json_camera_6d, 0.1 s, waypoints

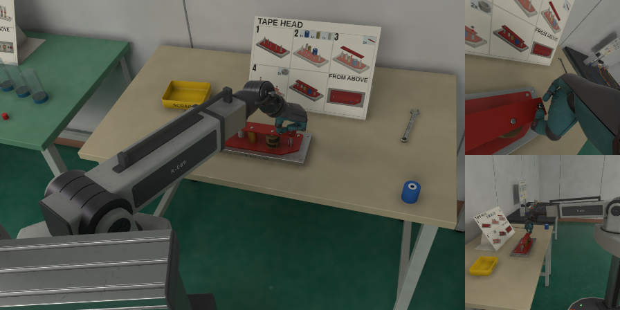R 180 -73 1411, 7 70 71, 91 -34 24, 6, tips 18 30 105, 18 65 105, 7 36 86, -9 32 78, -18 32 70. Base. Camera 1058, -10 -70 -71
{"arm": {"position": [0.180, -0.073, 1.411], "rotation": [-0.408, -0.633, 0.658, 0.910, -0.336, 0.241], "gripper": 0.006, "thumb": [0.018, 0.030, 0.105], "index": [0.018, 0.065, 0.105], "middle": [0.007, 0.036, 0.086], "ring": [-0.009, 0.032, 0.078], "little": [-0.018, 0.032, 0.070]}, "base": [0.000, 0.000, 0.000]}

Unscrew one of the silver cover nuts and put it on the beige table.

{"arm": {"position": [0.177, -0.075, 1.411], "rotation": [0.466, -0.658, 0.591, 0.880, 0.281, -0.382], "gripper": 0.005, "thumb": [0.018, 0.030, 0.105], "index": [0.018, 0.065, 0.105], "middle": [0.007, 0.036, 0.086], "ring": [-0.009, 0.031, 0.077], "little": [-0.018, 0.032, 0.070]}, "base": [0.000, 0.000, 0.000]}
